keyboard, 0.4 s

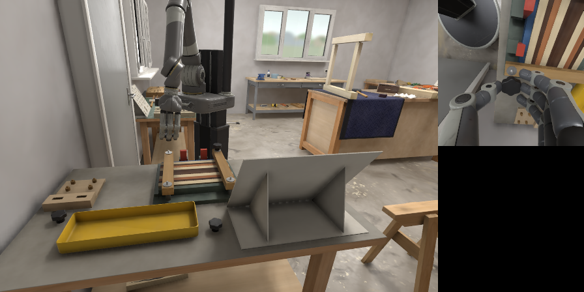R -221 338 974, -11 99 -7, 28 -4 -96, 34, tips 0 -29 176, 30 24 178, 0 28 178, -30 24 178. Base. Camera 1353, 1 37 93, 100 -3 0

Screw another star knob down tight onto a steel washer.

> x15 thumb 0 -2 0 middle 0 0 1 ring 0 1 -1
